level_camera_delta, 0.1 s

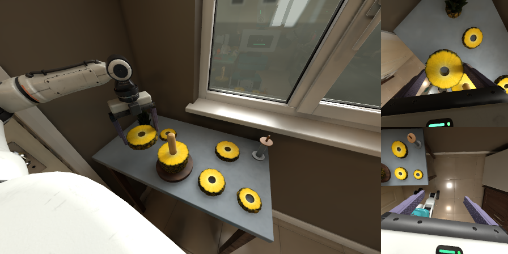R 417 110 43, 0 100 0, 84 0 -54, 128. L -202 362 383, -1 100 0, 80 0 60, 119. Base. Head 33 40. Camera 524, 0 64 77, 100 0 0

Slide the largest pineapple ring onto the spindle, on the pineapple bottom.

R500500500 L524453493500500500497
